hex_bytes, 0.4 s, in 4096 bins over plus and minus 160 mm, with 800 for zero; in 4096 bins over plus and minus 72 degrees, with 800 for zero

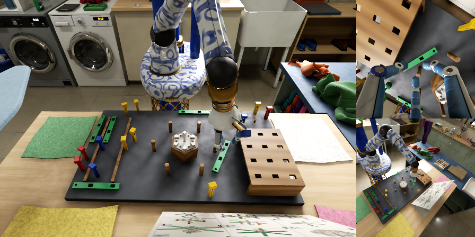R 144 499 420, 18 98 -1, -98 18 4, 36, tips 0 -27 146, 23 13 146, -22 13 147. Base. Camera 614, -1 69 73, 100 1 0

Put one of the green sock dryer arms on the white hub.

7B4843948716824A0ABC6800800800800800800800800800800800800
